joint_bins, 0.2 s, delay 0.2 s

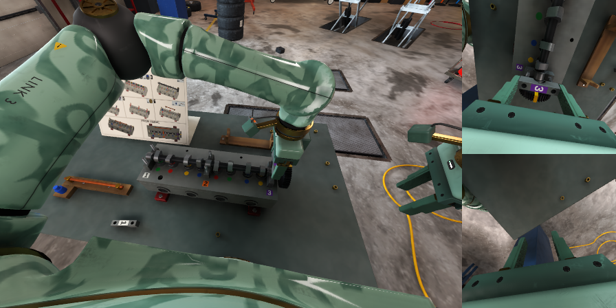R joints 117 85 -102 138 137 -117 22, 307 -338 217, 0 0 -100, 94 -34 0, 50. L joints 109 -1 -101 95 129 -93 31, 380 -76 183, 1 0 -100, 100 0 1, 75. Torso joints 353. Base. Camera 133 11 530, 59 9 -80, 15 -99 0

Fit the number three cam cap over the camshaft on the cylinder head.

128 128 128 128 128 128 128 115 126 128 126 128 126 129 128 151 128 128 128 128
